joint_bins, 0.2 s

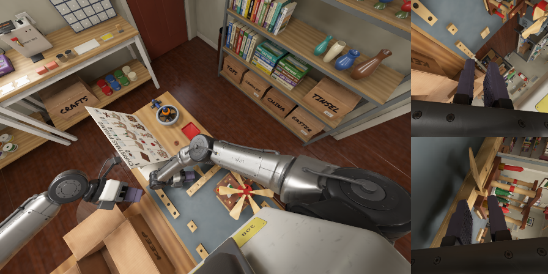R joints 56 -14 -125 52 93 -115 91, 317 -16 72, -41 -82 -41, 6 -47 88, 24. L joints 79 56 -96 121 122 -70 19, 334 165 332, -52 -47 -71, -36 -63 69, 16. Torso joints 670. Base. Head -35 68. Camera 207 -33 834, 31 -22 -93, -57 -82 0

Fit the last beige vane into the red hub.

128 127 128 127 128 127 128 65 128 128 128 128 128 128 128 44 127 128 128 128 128 128
